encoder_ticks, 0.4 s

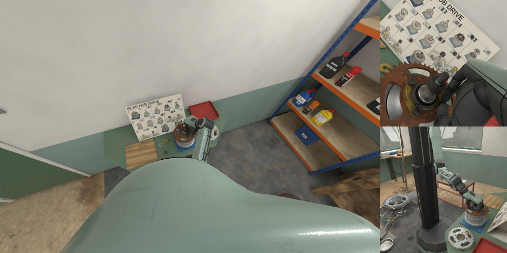R joints 28 10 89 32 -72 -53, 599 -135 141, 7 3 -100, 92 39 8, 0, tips 23 42 129, 24 69 132, 8 53 77, -13 50 69. Torso joints 826. Base. Head -14 58. Camera 96 -16 993, 52 -13 -84, -24 -97 0
2361,2156,3062,2417,1227,1441,0,23,42,129,24,69,132,8,53,77,-13,50,69,826,0,0,2048,1890,2704

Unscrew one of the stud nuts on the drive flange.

2384,2301,2855,2518,1019,1074,0,25,58,120,27,54,122,8,53,76,-13,51,67,826,0,0,2048,1890,2704
